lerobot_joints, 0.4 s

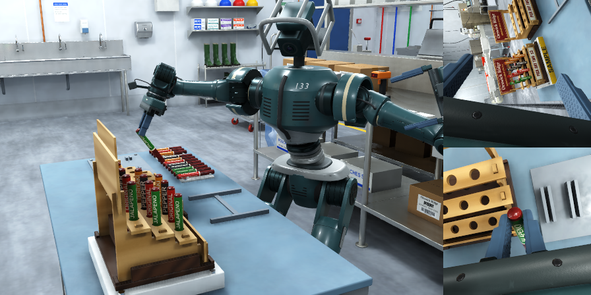R joints 92 74 -74 120 -106 98 72, 442 -366 211, 38 -21 -90, -50 -87 0, 17. L joints 21 71 31 82 -44 109 -152, 345 445 366, 28 -90 -34, 14 39 -91, 110. Torso joints 360. Base. Camera 1508 763 567, -77 -58 -26, -59 80 -2
{"right_j1.pos": 91.9, "right_j2.pos": 73.9, "right_j3.pos": -73.8, "right_j4.pos": 120.3, "right_j5.pos": -105.6, "right_j6.pos": 98.3, "right_j7.pos": 72.2, "right_grip.pos": 15, "left_j1.pos": 20.7, "left_j2.pos": 71.4, "left_j3.pos": 31.4, "left_j4.pos": 82.3, "left_j5.pos": -43.8, "left_j6.pos": 109.4, "left_j7.pos": -151.6, "left_grip.pos": 100, "t1.pos": 360.4, "forward.pos": 0.0, "left.pos": 0.0, "turn_left.pos": 0.0}

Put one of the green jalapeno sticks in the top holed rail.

{"right_j1.pos": 95.7, "right_j2.pos": 56.9, "right_j3.pos": -78.2, "right_j4.pos": 113.5, "right_j5.pos": -120.3, "right_j6.pos": 99.1, "right_j7.pos": 79.6, "right_grip.pos": 12, "left_j1.pos": 20.7, "left_j2.pos": 71.4, "left_j3.pos": 31.5, "left_j4.pos": 82.3, "left_j5.pos": -43.9, "left_j6.pos": 109.4, "left_j7.pos": -151.7, "left_grip.pos": 100, "t1.pos": 360.4, "forward.pos": 0.2, "left.pos": 0.0, "turn_left.pos": 0.0}
